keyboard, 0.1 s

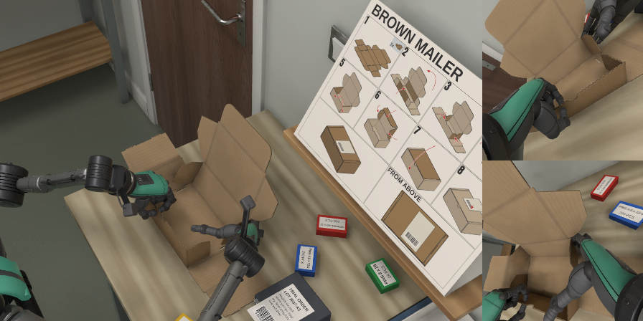R -55 1209 890, -68 44 59, 72 52 45, 96, tips 15 -36 106, 21 130 107, 4 130 108, -12 130 105, -31 125 83. L -198 1236 946, 2 100 1, -85 3 -53, 0, tips 18 -35 105, 20 -49 106, 7 -45 62, -10 -42 56, -22 -42 51. Base. Camera 2083, 0 74 67, 100 1 0

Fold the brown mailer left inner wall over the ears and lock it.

R> a7 f4 s4 q1 l5
